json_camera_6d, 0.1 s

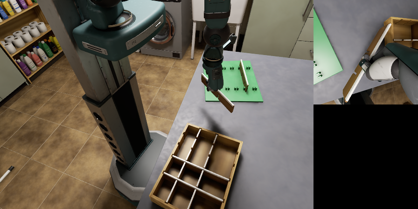R 200 -79 763, -11 12 99, 29 95 -8, 0, tips 37 74 98, 20 54 125, 5 40 64. Base. Camera 671, -11 -67 -73
{"arm": {"position": [0.200, -0.079, 0.763], "rotation": [0.952, -0.274, 0.134, 0.287, 0.954, -0.085], "gripper": 0.000, "thumb": [0.037, 0.074, 0.098], "index": [0.020, 0.054, 0.125], "middle": [0.005, 0.040, 0.064]}, "base": [0.000, 0.000, 0.000]}

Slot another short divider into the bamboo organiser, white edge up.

{"arm": {"position": [0.177, -0.032, 0.724], "rotation": [0.889, -0.394, 0.231, 0.419, 0.905, -0.071], "gripper": 0.000, "thumb": [0.026, 0.076, 0.097], "index": [0.022, 0.053, 0.125], "middle": [0.005, 0.040, 0.064]}, "base": [0.000, 0.000, 0.000]}
